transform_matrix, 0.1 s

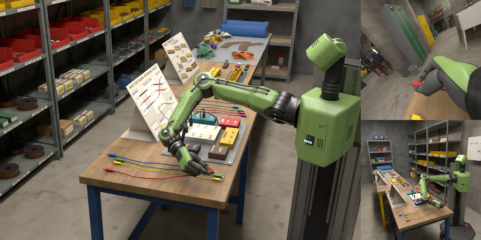R 372 -299 875, -41 79 -45, 89 46 2, 1, tips 17 35 125, 16 58 126, 6 45 63, -10 43 56. Base. Camera 1492 497 1676, -71 -59 -40, -64 76 1
matrix: -0.228 0.886 -0.405 0.372 0.393 0.464 0.794 -0.299 0.891 0.022 -0.454 0.875; gripper: 0.001; thumb: 0.017 0.035 0.125; index: 0.016 0.058 0.126; middle: 0.006 0.045 0.063; ring: -0.010 0.043 0.056
base: 0.000 0.000 0.000

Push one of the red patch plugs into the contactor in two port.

matrix: -0.262 0.872 -0.414 0.373 0.388 0.488 0.782 -0.294 0.884 0.045 -0.466 0.884; gripper: 0.000; thumb: 0.019 0.046 0.121; index: 0.018 0.047 0.122
